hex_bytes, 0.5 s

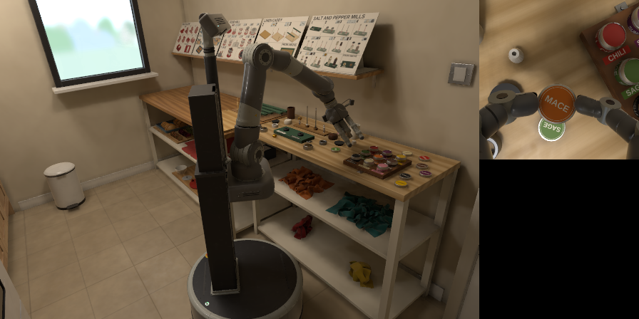R 489 593 1475, 46 89 -4, 4 -7 -100, 38, tips 0 -34 158, 30 126 155, 0 27 161, -30 117 164. Base. Camera 675, -3 42 91, 100 8 0

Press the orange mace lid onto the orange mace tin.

9CCD4C9F07737D18F0D99800800800800800800800800800800800800800800800
